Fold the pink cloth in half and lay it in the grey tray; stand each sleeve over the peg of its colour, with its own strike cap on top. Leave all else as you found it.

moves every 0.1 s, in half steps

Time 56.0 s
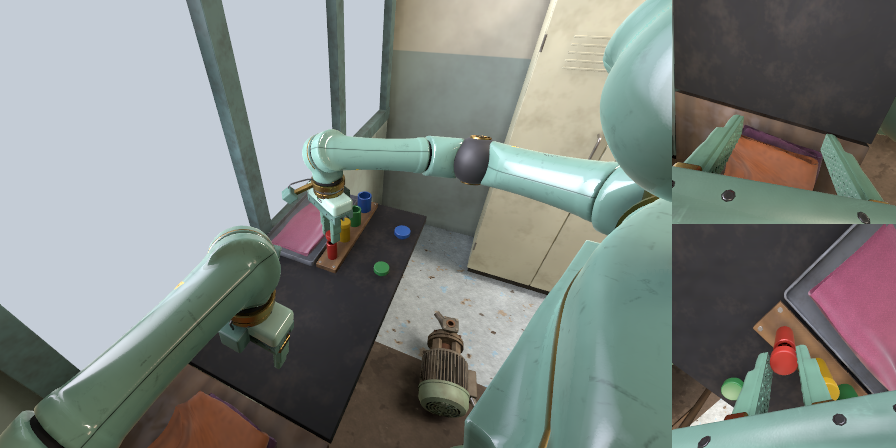C540 R490632389500600500445500584026e563582388 L461622315485599508588517456080e435574247

R502528501
R500518500500500500513
hold
hold
R502498499
R502496499
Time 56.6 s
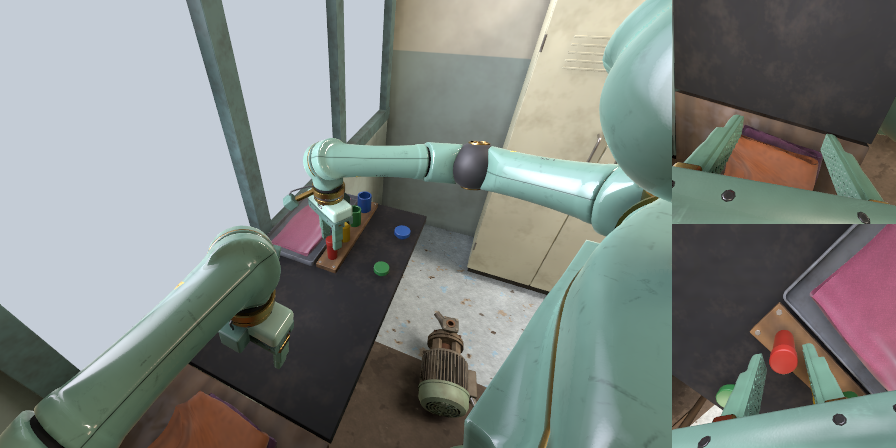C540 R490636390500600499445500584039e563584388 L461622315485599508588517456080e435574247

R504482499
R509468495500500500514
R532464487
R558472477
R575500471e568510529
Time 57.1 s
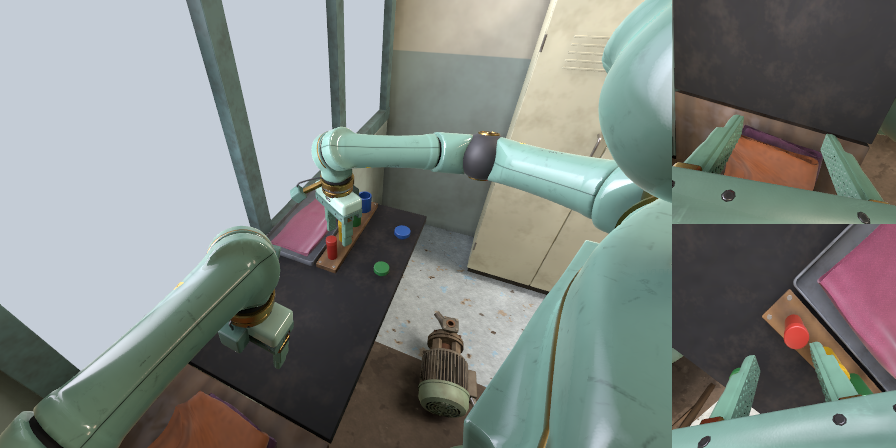C540 R496629387500600500445500584053e569581392 L461622315485599508588517456080e435574247

R583530468
R583546468499500498500
R579546469
R561536474
R543524482
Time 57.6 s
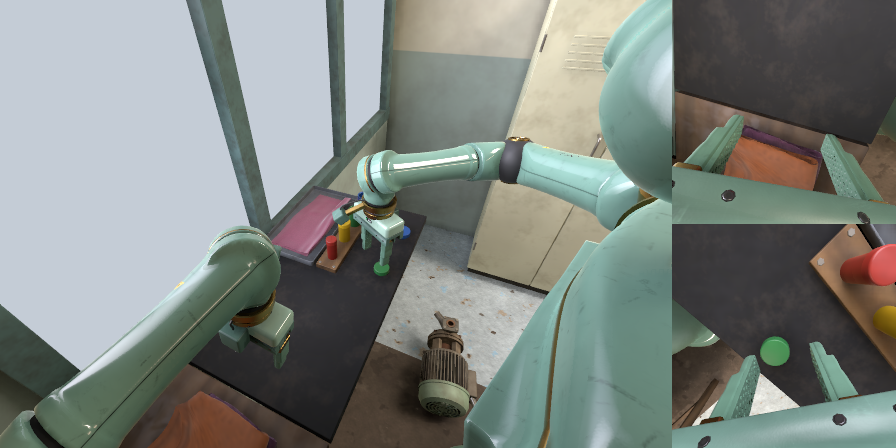C540 R516638379499600500445500584053e587587396 L461622315485599508588517456080e435574247

R522512490
hold
hold
hold
R500514500
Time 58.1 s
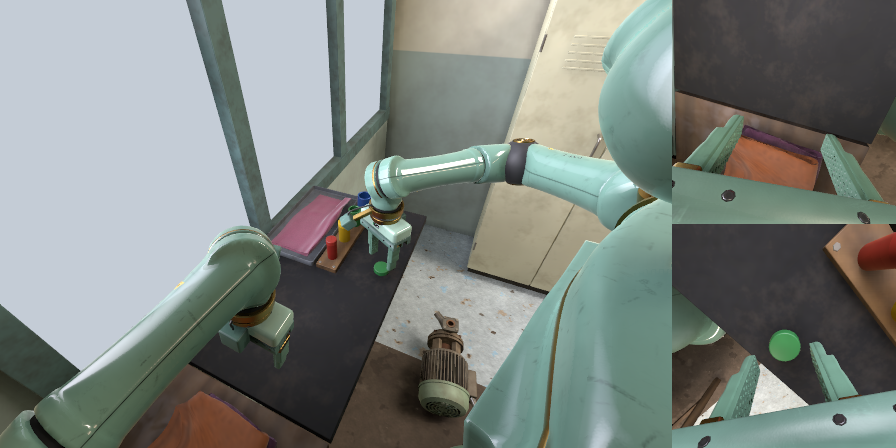C540 R519640378500600500445500584053e589588396 L461622315485599508588517456080e435574248

R500528500
R500534500
R500532500
R502526499
R502514499
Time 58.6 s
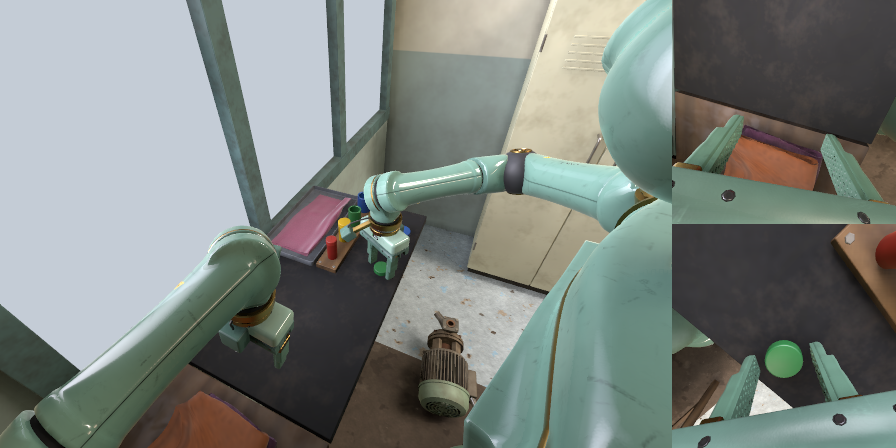C540 R519649378500600500445500584053e590593395 L461622315485599508588517456080e435574248

R500506500
hold
hold
R502498499502498499478
hold
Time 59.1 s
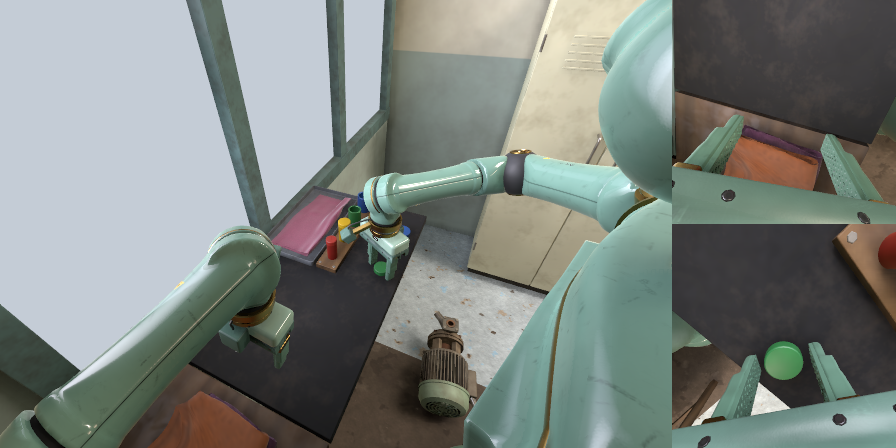C540 R519649378501600500444500583037e590593394 L461622315485599508588517456080e435574248

hold
hold
R500496500
R500480500500500500494
R499460502
R495438518
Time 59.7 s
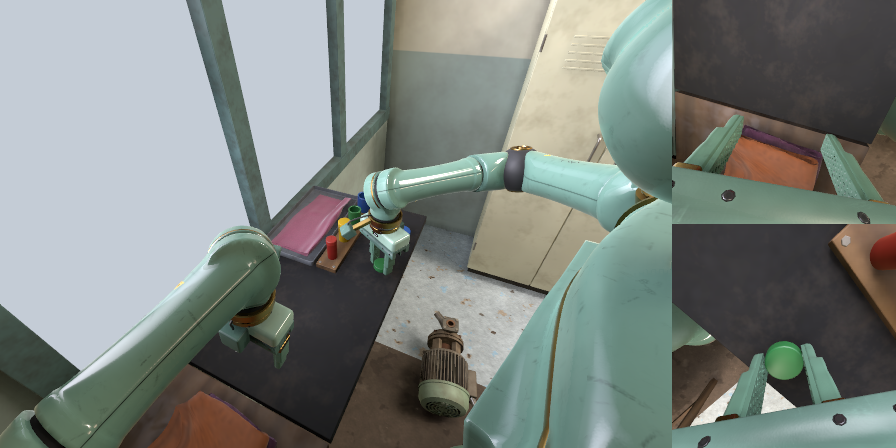C540 R519645379500600501444500583036e589591395 L461622315485599508588517456080e435574248

R488426539
R478440569e487470506
R471464589
R468482599
R465486603
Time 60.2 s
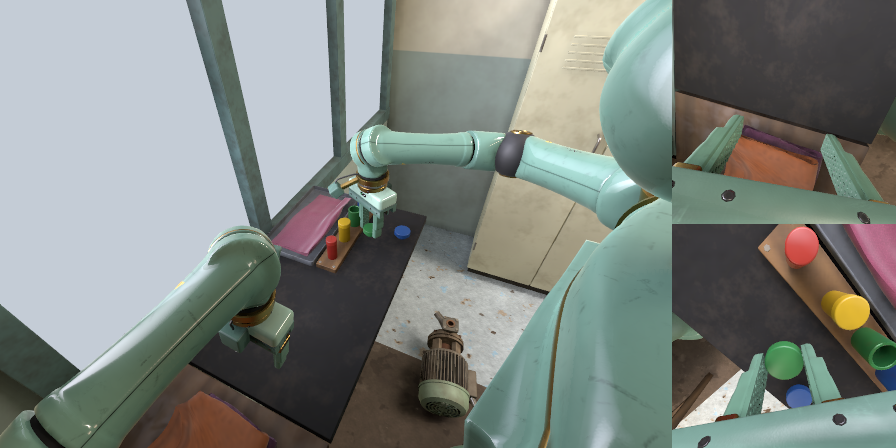C540 R513632398501600499444501583036e584583396 L461622315485599508588517456080e435574247

R466488601
R469490596503500503500
R476492575
R483494550
R491496526
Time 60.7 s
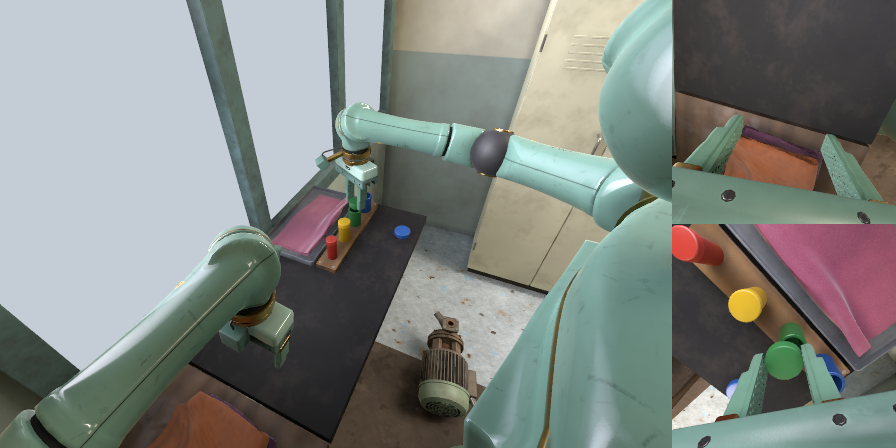C540 R506630419500600499444501583036e573581394 L461622315485599507588517456080e435574248

hold
R501500502
hold
R502502499
R502516499
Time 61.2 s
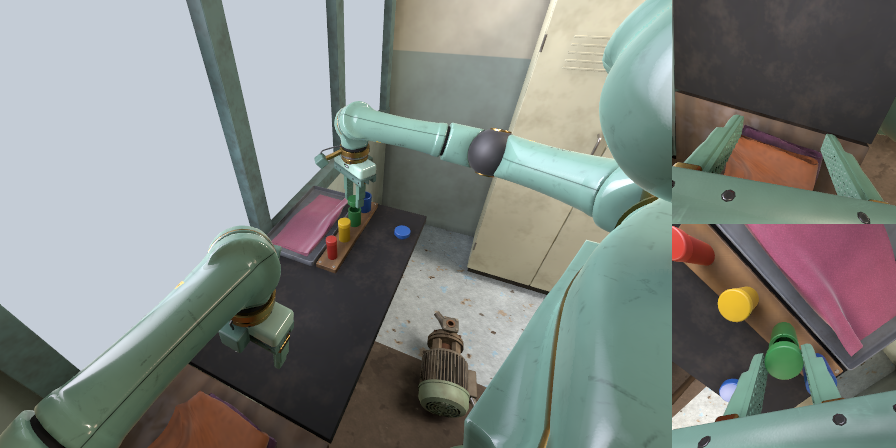C540 R505630421500600500444500583036e572581393 L461622315485599508588517456080e435574248

R504530501
R502528501
R502518501500500500513
R499508498
hold
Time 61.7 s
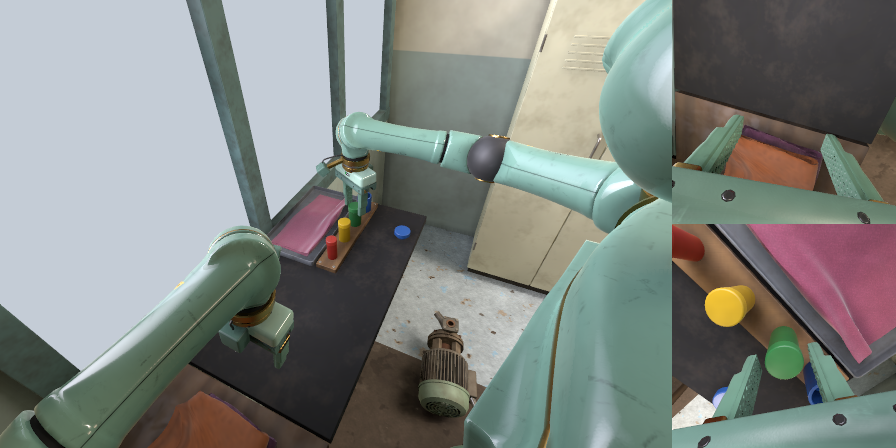C540 R506636421500600500444500583049e572584393 L461622315485599508588517456080e435574247

hold
R502496499
R504480499
R510466497500500500509
R534462488
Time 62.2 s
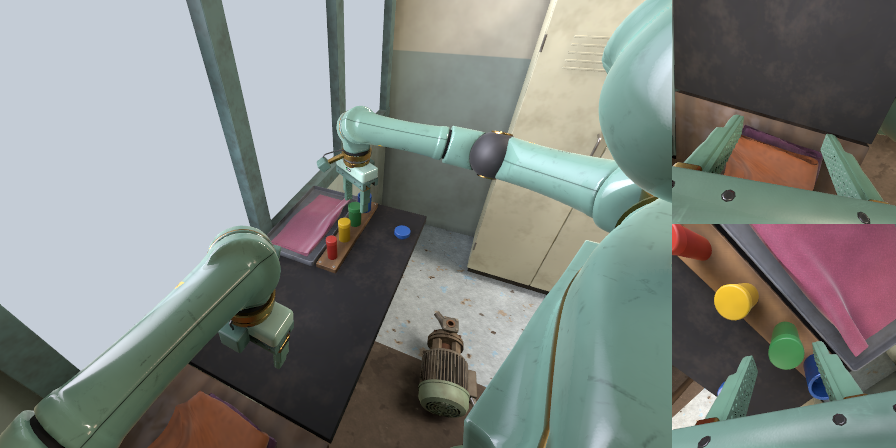C540 R507631421500600500444500583058e574582394 L461622315485599508588517456080e435574247

R564472478
R583502470
R591532468498502499500
R589546469
R583546470
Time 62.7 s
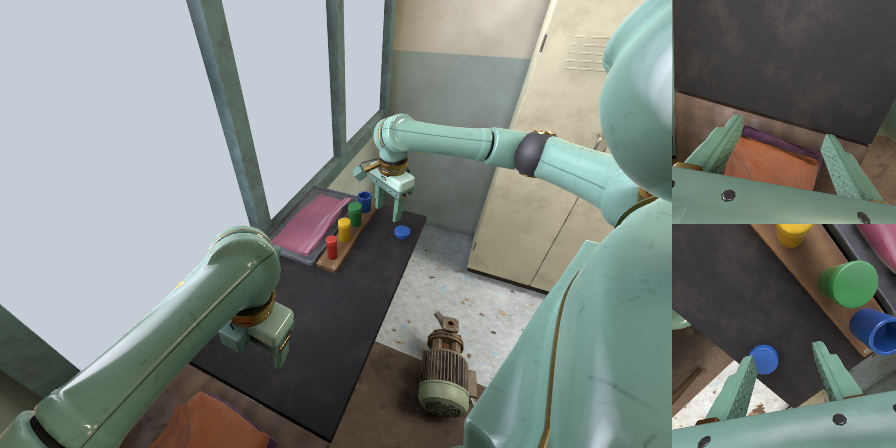C540 R529636413500600501445499584058e597585398 L461622315485599508588517456080e435574247

R566536475
R545524483
R524512491
hold
hold
hold
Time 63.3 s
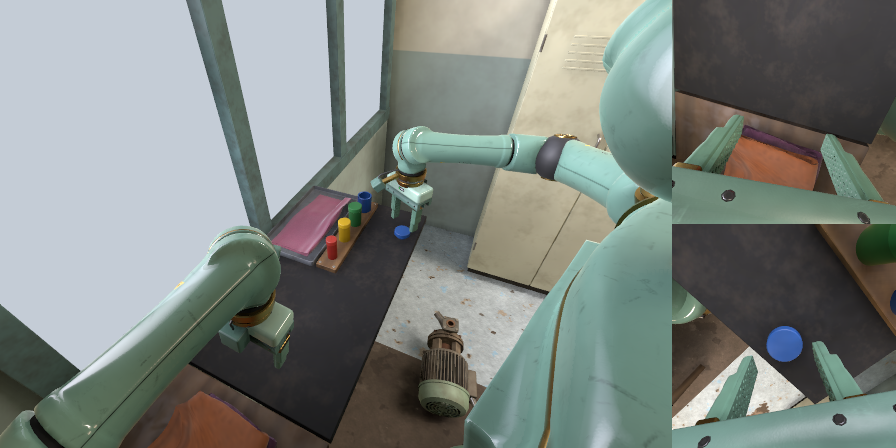C540 R537640410500600500445500584058e608587397 L461622315485599508588517456080e435574247

R499512498
R498526499
R498534499
R500534500
R500524500
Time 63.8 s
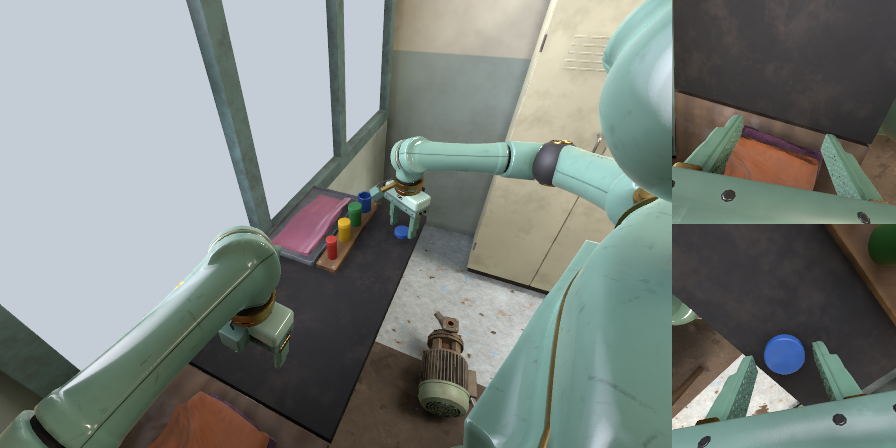C540 R537647410500600500445501584058e608590396 L461622315485599508588517456080e435574248

R499514498
hold
hold
R502500499500500500478
hold
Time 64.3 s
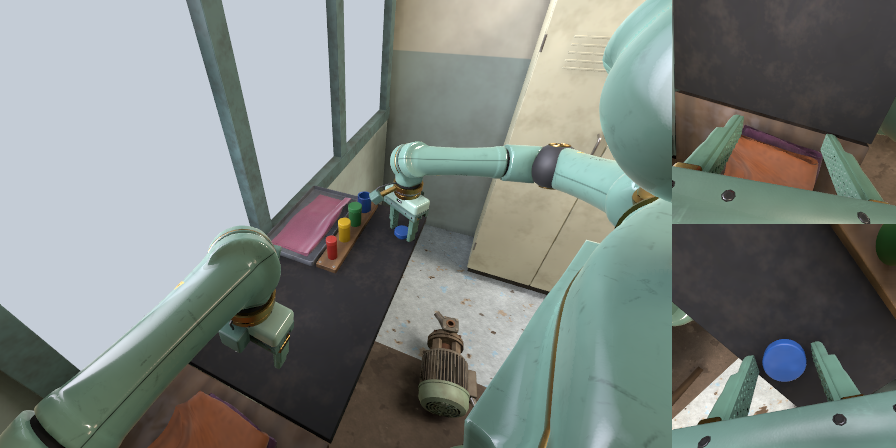C540 R537649410500600500445500584041e608591396 L461622315485599508588517456080e435574247

hold
hold
R500496500500500500495
R500484500
R500466500
R497440503
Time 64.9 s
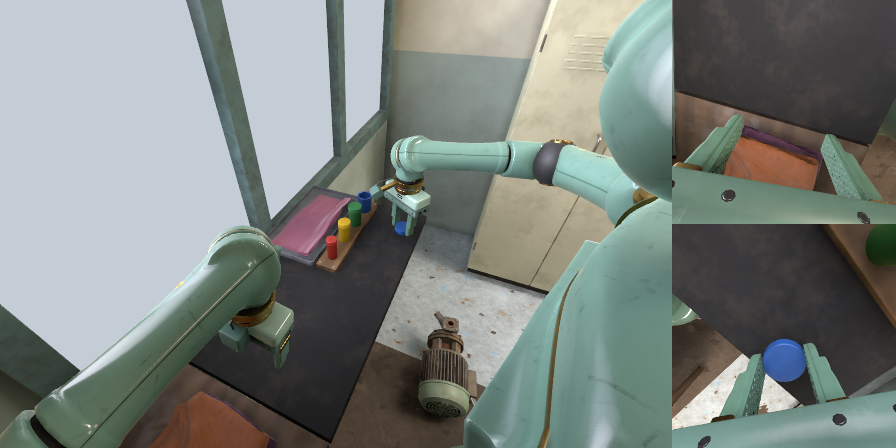C540 R537645410500600500445500584041e608589396 L461622315485599507588517456080e435574248

R490422509
R473428530
R454448552
R440470567
R435486572
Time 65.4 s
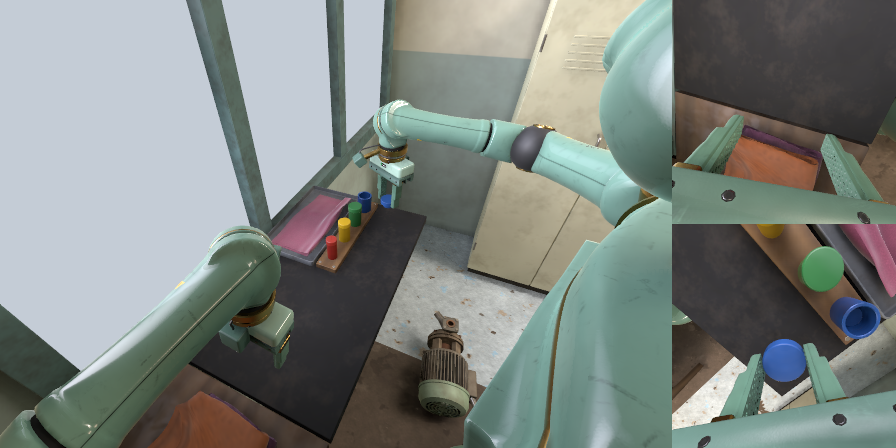C540 R526630422501600498445502583041e596582398 L461622315485599507588517456080e435574248

R435496570
R440498567
R453498553
R468498534
R486498516
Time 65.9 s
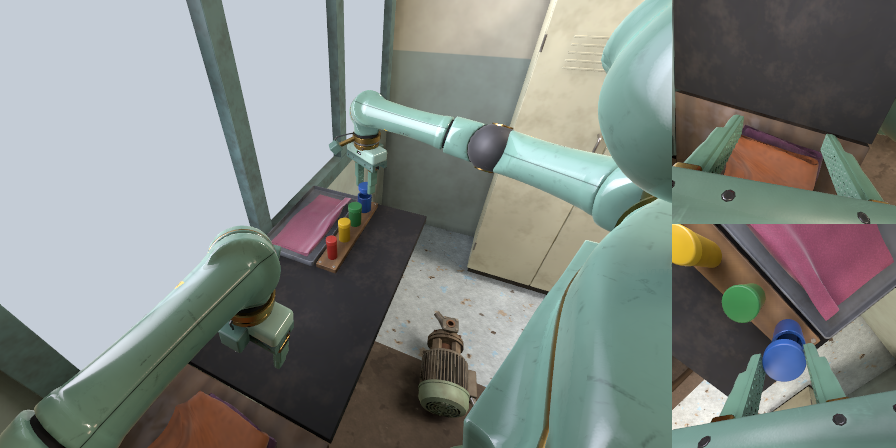C540 R513629436501600499445501583041e572578394 L461622315485599508588517456080e435574248

hold
R501500502
hold
hold
R500516500
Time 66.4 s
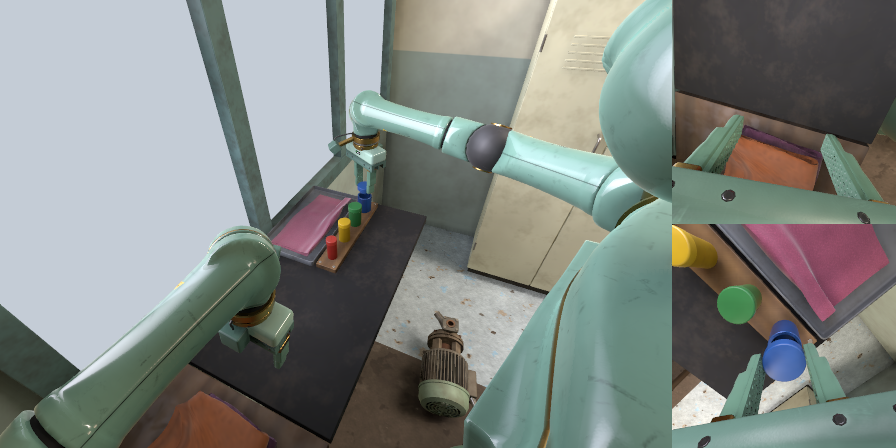C540 R513630436501600500445500584041e571578393 L461622315485599508588517456080e435574247

R500532500
R499530498
R500518500501500502514
hold
hold
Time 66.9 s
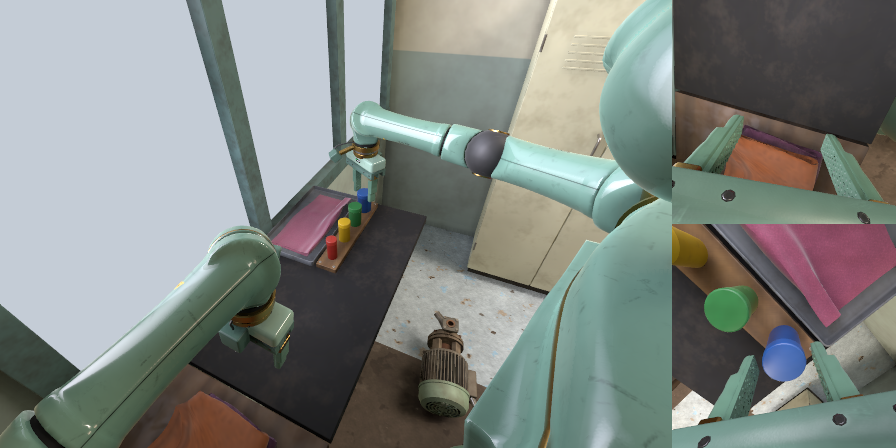C540 R513636437500600500445500584055e571581393 L461622315485599508588517456080e435574247

hold
R499496498
R501480498
R505458495500500500526
R520442476
R540438451
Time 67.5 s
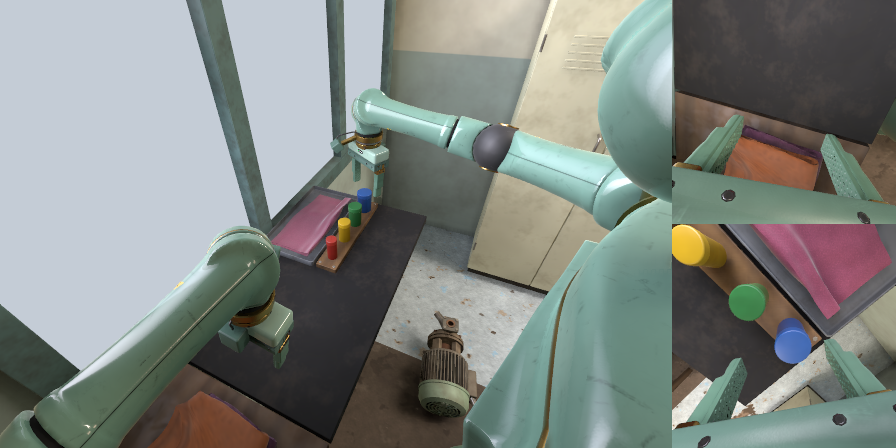C540 R514628434500600500445500584081e575579395 L461622315485599508588517456080e435574247

R557454430
R563476420499500498500
R555488430
R538494452
R520498474
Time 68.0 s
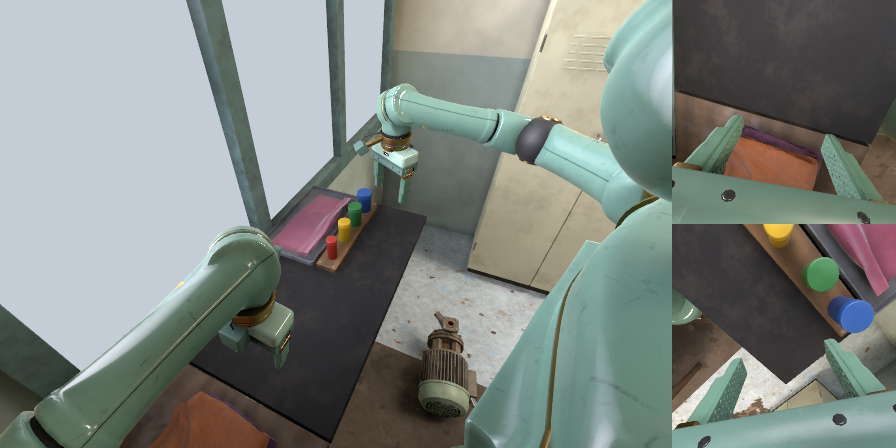C540 R527621418500600501445499584081e597578399 L461622315485599508588517456080e435574247

R507500490
hold
hold
hold
hold
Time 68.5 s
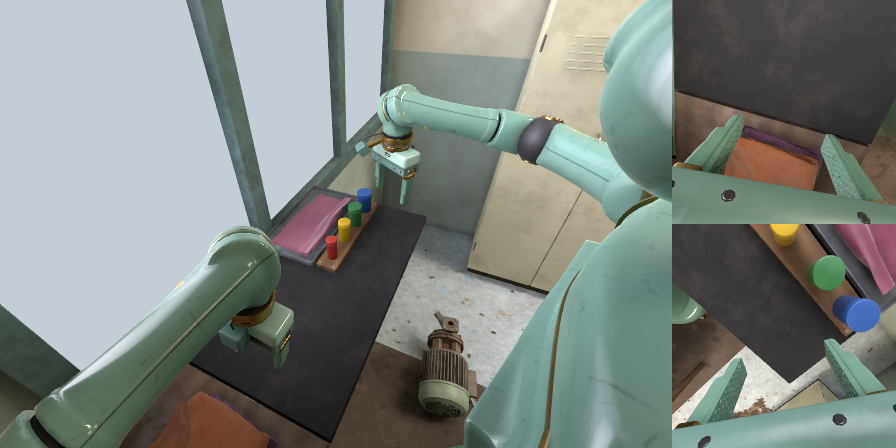C540 R528621416500600500445500584081e598578399 L461622315485599508588517456080e435574247

hold
hold
hold
hold
hold
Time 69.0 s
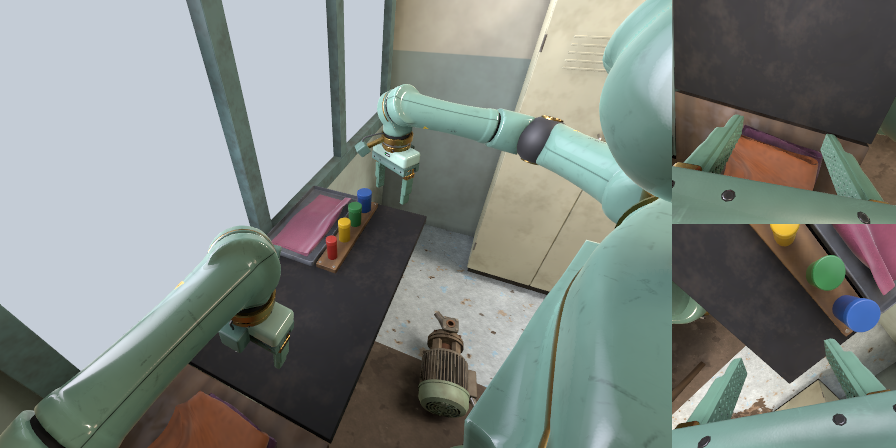C540 R528621416500600500445500584081e598578399 L461622315485599508588517456080e435574247

done
